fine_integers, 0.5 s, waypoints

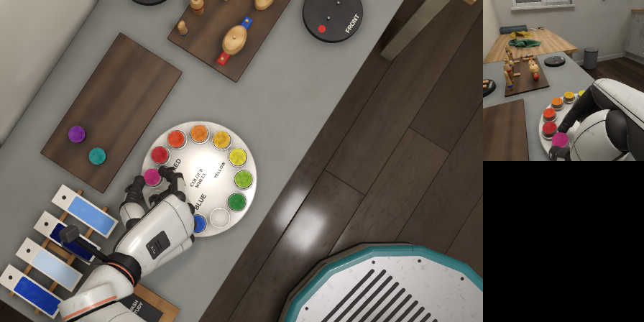R 716 56 48, 54 -27 -80, -41 -91 2, 13, tips 21 43 176, 22 89 178, 10 64 89, -14 60 79, -31 59 72. Base. Camera 559 -19 1357, 5 -4 -100, -72 -70 0
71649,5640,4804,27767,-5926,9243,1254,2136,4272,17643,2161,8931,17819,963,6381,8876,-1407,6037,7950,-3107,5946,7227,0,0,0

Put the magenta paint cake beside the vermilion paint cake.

71649,5640,3804,27769,-5911,9277,0,2157,4652,17555,2274,8447,17743,893,6270,9458,-1404,5938,8297,-2974,5764,7564,-34,6,-1
